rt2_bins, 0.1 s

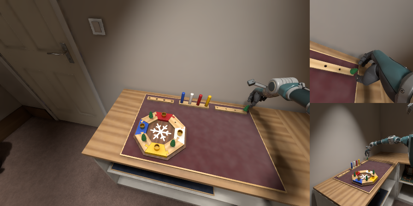R 679 -544 105, 0 1 -100, 91 -42 -1, 34, tips 15 22 125, 24 71 126, 7 71 126, -10 40 66, -22 39 60. Base. Camera 136 -1 606, 72 4 -70, 5 -100 0

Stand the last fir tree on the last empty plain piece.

0 128 127 127 128 128 128 164 128 128 128 128 128 128 128 128 128 128 128 128 128 128 128 128 128 128
